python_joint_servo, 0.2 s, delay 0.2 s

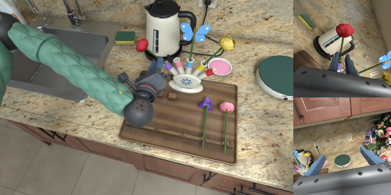R joints 29 47 39 138 -122 89 11, 537 -553 353, 100 2 -7, 3 -100 7, 110. L joints 103 24 -104 128 10 -106 -31, 714 -39 153, 100 8 -5, 9 -72 68, 20. Torso joints 540. Camera 296 -197 631, 48 25 -84, 36 -93 -7
right.servo_j([0.503, 0.818, 0.673, 2.411, -2.137, 1.561, 0.191])
right.gripper.move(0.110)
left.servo_j([1.793, 0.418, -1.810, 2.242, 0.183, -1.855, -0.550])
left.gripper.move(0.020)
torso.move(0.540)

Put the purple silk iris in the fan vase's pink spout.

right.servo_j([0.505, 0.820, 0.671, 2.409, -2.137, 1.561, 0.192])
left.servo_j([1.789, 0.453, -1.707, 2.310, 0.415, -1.693, -0.604])
torso.move(0.539)
